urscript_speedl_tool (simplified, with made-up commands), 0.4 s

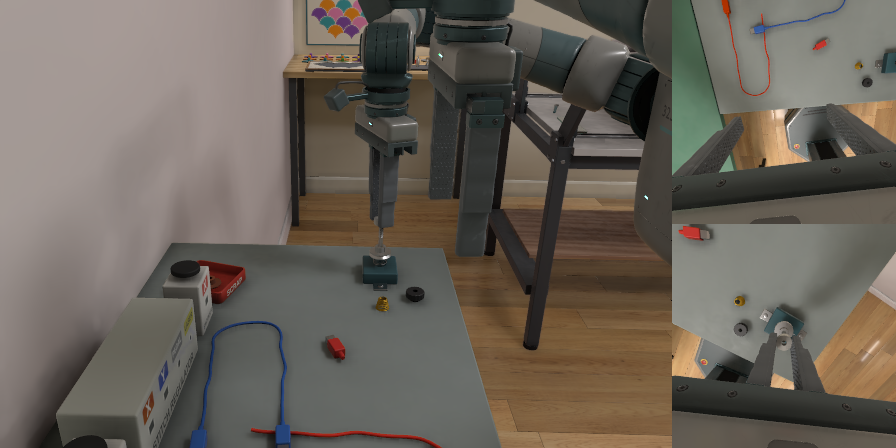R 76 376 889, 0 100 0, -34 0 94, 22. L 118 230 554, 0 100 0, -3 0 100, 128. Camera 483, 0 40 92, 100 -1 0

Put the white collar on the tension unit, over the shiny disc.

right: speedl(in_tool([0.000, 0.000, 0.053, 0.00, 0.00, 0.00]), a=5)
right: rq_move(220)
left: speedl(in_tool([0.000, 0.000, 0.000, 0.00, 0.00, 0.00]), a=5)
left: rq_move(0)
